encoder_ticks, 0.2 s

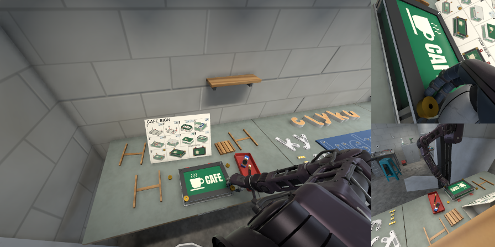R joints -5 82 -63 94 71 12 -8, 256 -392 895, 0 0 -100, 91 42 0, 27, tips 11 19 104, 20 59 105, 4 58 105, -8 35 48, -19 35 44. Torso joints 878. Base. Head -28 42. Camera 123 -43 1606, 66 -34 -67, -47 -89 0
1989,2976,1330,3115,2850,2188,1961,27,11,19,104,20,59,105,4,58,105,-8,35,48,-19,35,44,878,0,0,2048,1732,2526

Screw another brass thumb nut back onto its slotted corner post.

2159,2977,1160,3067,2421,2234,2306,27,12,19,104,20,60,105,4,60,105,-8,35,50,-18,34,46,878,0,0,2048,1733,2526
